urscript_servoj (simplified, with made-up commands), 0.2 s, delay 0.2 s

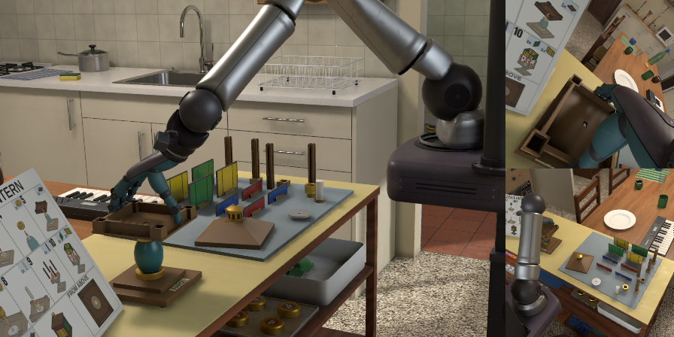R joints -24 49 27 88 -81 38 96, 543 380 1005, 1 3 -100, 99 11 1, 96, tips 16 -21 118, 21 116 118, 4 115 121, -12 115 117, -28 107 100. Torso joints 794. Base. Camera -281 1506 1460, 45 -86 -26, -89 -46 -3
servoj([-0.4268, 0.8567, 0.4789, 1.5346, -1.4055, 0.6580, 1.6761])
rq_move(0)
set_thumb([0.016, -0.021, 0.118])
set_index([0.021, 0.116, 0.118])
set_middle([0.004, 0.115, 0.121])
set_ring([-0.012, 0.115, 0.117])
set_little([-0.028, 0.107, 0.100])
set_torso([0.794])
set_base([0.000, 0.000, 0.0000])

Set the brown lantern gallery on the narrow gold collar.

servoj([-0.4426, 0.8837, 0.4544, 1.5336, -1.4405, 0.6404, 1.7186])
set_thumb([0.014, 0.012, 0.125])
set_index([0.021, 0.096, 0.124])
set_middle([0.005, 0.099, 0.124])
set_ring([-0.012, 0.110, 0.118])
set_little([-0.028, 0.108, 0.100])
set_base([0.000, 0.000, -0.0001])
